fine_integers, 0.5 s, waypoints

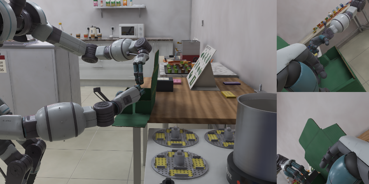R 688 -123 169, -9 99 -9, 95 12 30, 43, tips 21 26 153, 30 90 154, 6 90 154. L 729 118 168, 6 -30 -95, 8 95 -29, 22, tips 21 -38 153, 30 -83 155, 6 -78 155. Base. Camera 798 -1400 492, -5 97 -25, 100 5 -1
68843,-12289,16884,-10217,-15454,-13127,4316,2130,2628,15340,2976,8977,15417,584,8990,15439,72861,11821,16777,1117,30293,-4608,2219,2143,-3770,15292,2975,-8272,15478,601,-7786,15454,0,0,0

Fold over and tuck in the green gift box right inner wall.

67474,-17830,16412,-9266,-19597,-13402,4328,2098,2588,15343,2976,8911,15418,597,8929,15435,71337,5347,14851,291,28681,-574,1377,2188,-4324,15173,2980,-7538,15330,601,-7672,15446,-18,-3,-3
